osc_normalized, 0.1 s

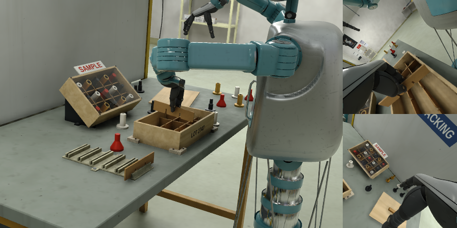R 452 -350 348, 0 0 -100, 100 0 0, 96, tips 15 -12 123, 21 106 124, 4 106 125. L 431 6 117, 6 -8 -99, 17 98 -7, 0, tips 15 -41 124, 24 -54 125, 7 -54 125. Base. Camera -40 1622 628, 27 -91 -30, -95 -31 8

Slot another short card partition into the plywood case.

[0.000, 0.000, 0.000, 0.000, 0.000, 0.000, -1.00, 0.000, 0.000, 0.000, 0.000, 0.000, 0.000, 0.000, 0.000, 0.000, -0.002, 0.003, -0.021, 0.000, 0.000, 0.000, 1.00, 0.000, 0.000, 0.000, 0.000, 0.000, 0.000, 0.000, 0.000, 0.000, 0.000, 0.000, 0.000]
